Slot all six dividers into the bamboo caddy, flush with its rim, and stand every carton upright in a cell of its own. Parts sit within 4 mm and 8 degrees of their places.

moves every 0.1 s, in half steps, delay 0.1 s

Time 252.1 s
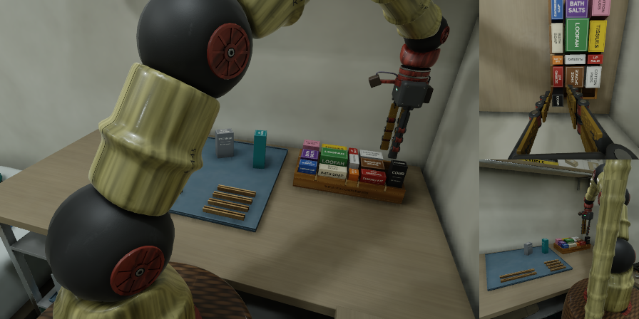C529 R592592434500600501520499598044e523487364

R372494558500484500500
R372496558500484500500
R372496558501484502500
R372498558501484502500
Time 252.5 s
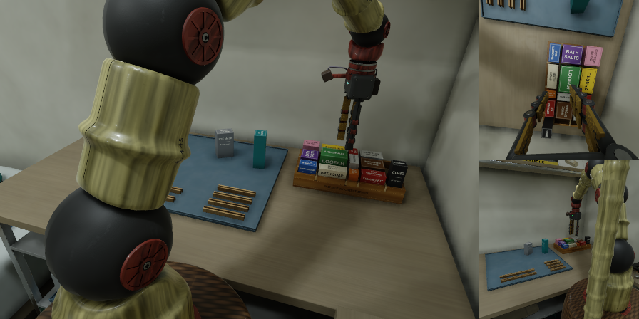C529 R565592447501600501509499600048e509482368

R372496558501484502500
R372496558501484502500
R372496558501484502500
R372496558501484502500
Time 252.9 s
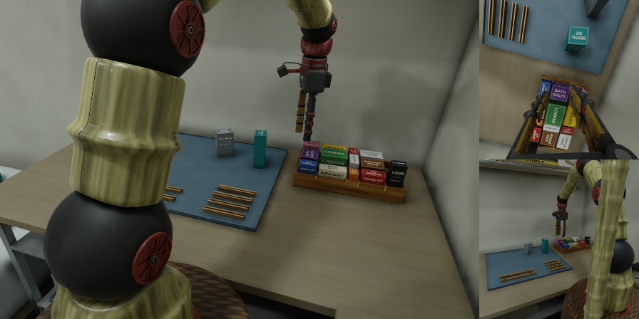C529 R542592458500600500499500600048e498480372

R372496558501484502500
R374496557501484502500
R374498559501484502500
R374498559503486501500
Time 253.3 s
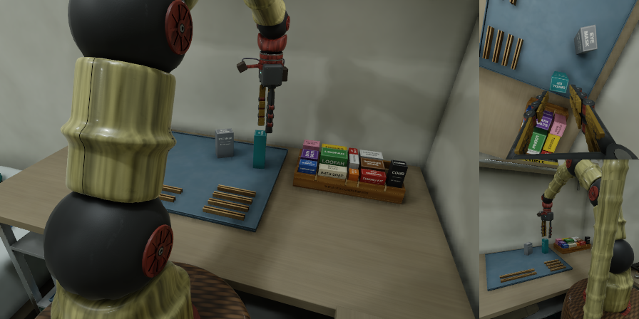C529 R515592471500600500487500599048e487481378

R377496556503486501500
R386496551501486502500
R412504540501488502500
R439514527501492502500
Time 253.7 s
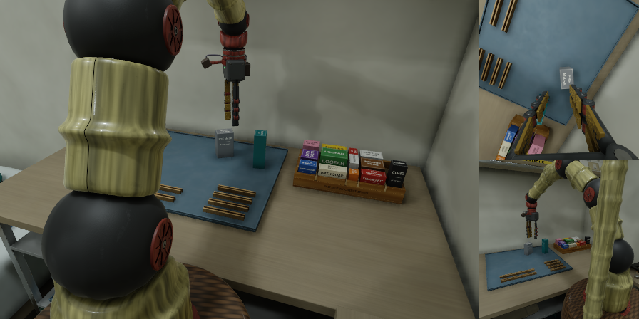C529 R490593483500600500476500597048e477484385

R472520511
R492516503
R503510497
hold
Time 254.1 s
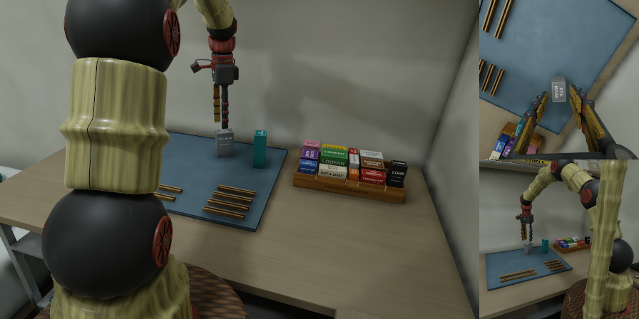C529 R488596484500600500476500597048e476486387

hold
hold
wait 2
R504498499
R506498498
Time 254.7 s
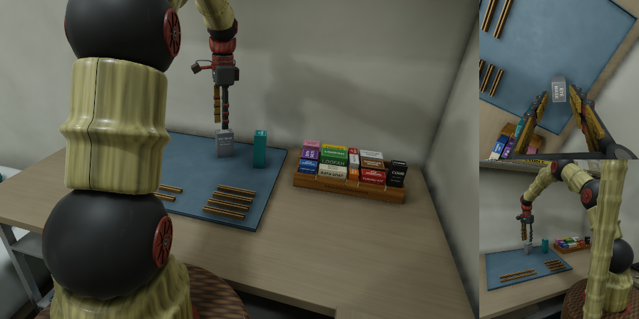C529 R488597484500600501476499597048e476486387

hold
hold
hold
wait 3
R501504497
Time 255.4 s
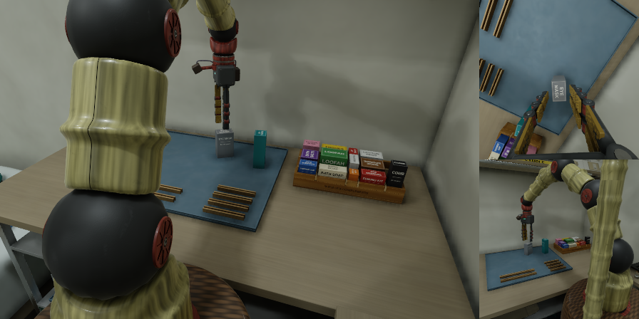C529 R489597484500600501476499597048e476486387

R501514497
R503528497
R504536499
R502530499
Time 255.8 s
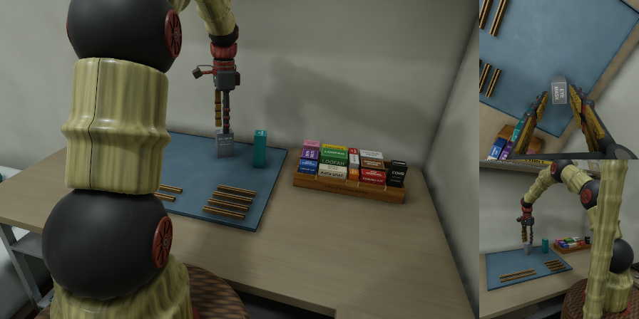C529 R489602484500600500476500597048e477489389

R501518497
R501508497
hold
hold
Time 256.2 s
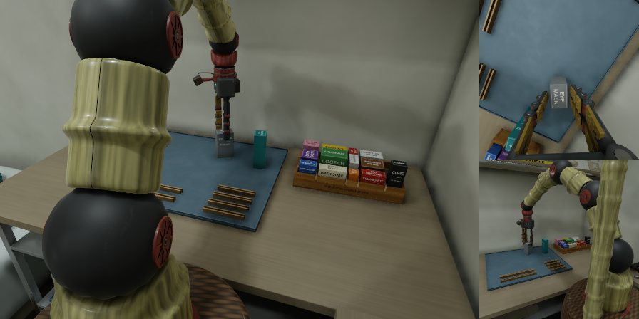C529 R489605484500600501476499597048e477490390

R499498498500500500485
hold
hold
R501496497
hold
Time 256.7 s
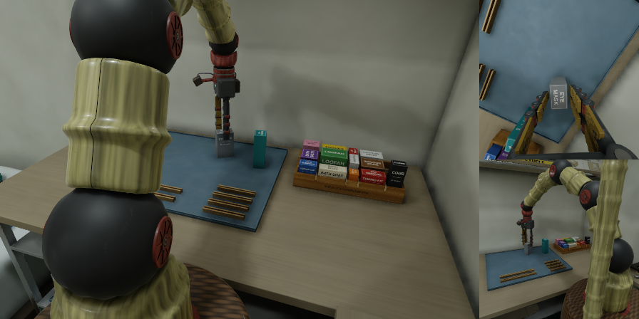C529 R489606484500600500476500597041e477490390

hold
R501496497
hold
R501496497502500499496
hold
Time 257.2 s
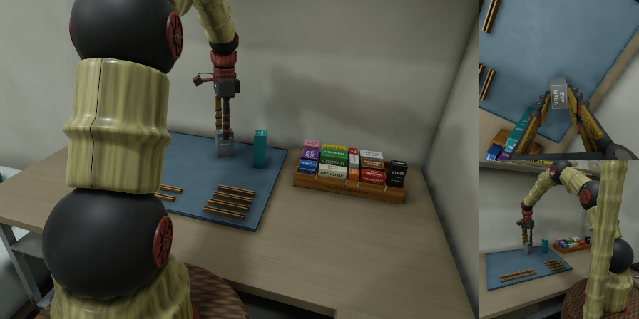C529 R489606484500600501476499597035e477490389

hold
hold
hold
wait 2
R501474497
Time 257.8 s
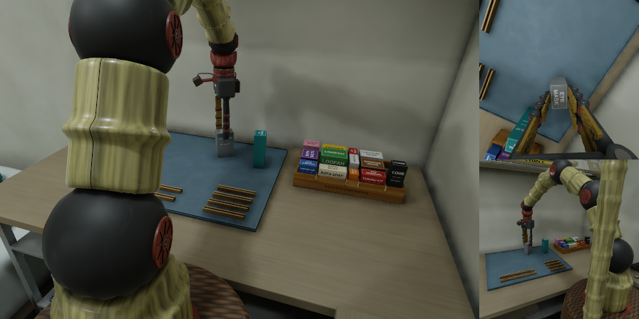C529 R489606484500600501476499597035e476489389

R506448500500498500500
R530416507500494500500
R561402511500488500500
R594396515500482500500
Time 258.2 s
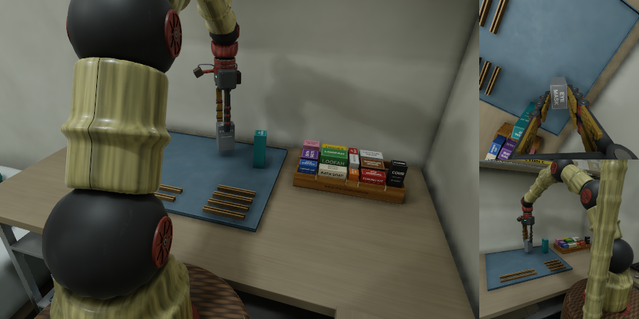C529 R495591485500600501471499596035e479486386

R616406514498476501500
R622432505498474501500
R618462494500474500500
R614484481501474497500
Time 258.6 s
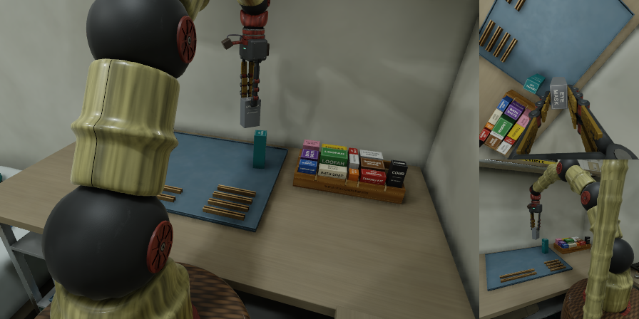C529 R516577487499600500457499590035e489487387

R611492471501474497500
R605498460499474498500
R603498455499474498500
R601496449499474498500
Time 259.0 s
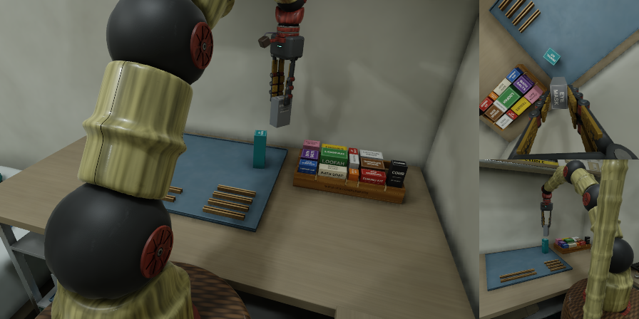C529 R539576481499600501440499580035e499488385

R598496446500474500500
R596496440500474500500
R595496436499474498500
R592496433501474497500
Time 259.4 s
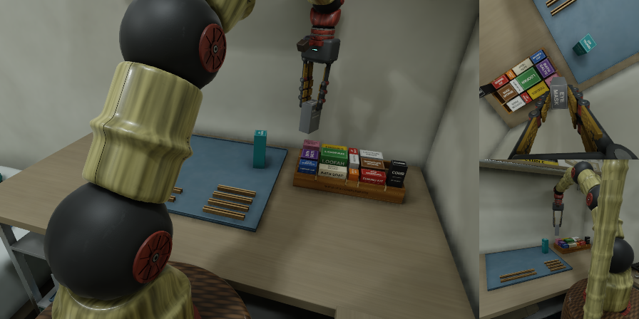C529 R561577469499600501426499567035e509488379

R592496433499474498500
R592496433499474498500
R594498435499474498500
R594496435499476498500
